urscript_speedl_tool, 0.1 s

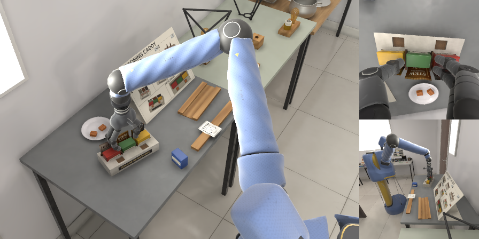R -225 1239 1072, -1 100 0, -79 -1 -61, 73, tips 0 -48 176, 15 48 178, -15 48 178. Base. Camera 1333, 0 72 69, 100 0 0

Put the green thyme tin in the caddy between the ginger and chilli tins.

speedl(in_tool([-0.013, 0.006, -0.114, 0.00, 0.00, 0.00]), a=5)
rq_move(139)
set_thumb([0.000, 0.043, -0.001])
set_index([0.000, -0.039, -0.001])
set_middle([0.000, -0.043, -0.002])
set_base([0.000, 0.000, 0.00])
